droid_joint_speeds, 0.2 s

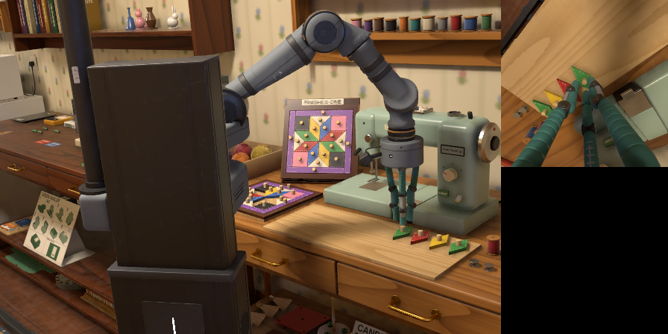R joints 11 68 49 94 -11 43 -61, 294 -435 815, 0 -1 -100, 48 87 0, 22. Torso joints 736. Base. Camera -1140 -462 1376, 93 26 -28, 25 -97 -8

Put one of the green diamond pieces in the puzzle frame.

[-0.02, 0.03, 0.15, -0.01, 0.05, -0.17, 0.04, 0.83, 0.000, 0.000, 0.000, 0.00]
